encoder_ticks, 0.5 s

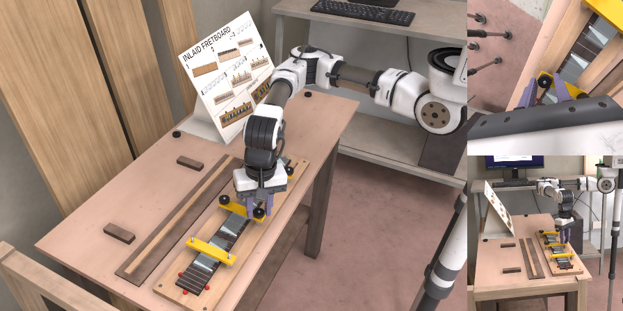R joints 12 87 -88 120 -92 93 -28, 520 313 60, 0 1 -100, 69 73 1, 32. Torso joints 620. Base. Camera 175 887 753, 46 -64 -62, -82 -57 -2
2186,3043,1045,3419,1006,3102,1726,32,620,0,0,2048

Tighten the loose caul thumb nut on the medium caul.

2186,3048,1049,3418,1014,3102,1464,32,617,0,0,2048
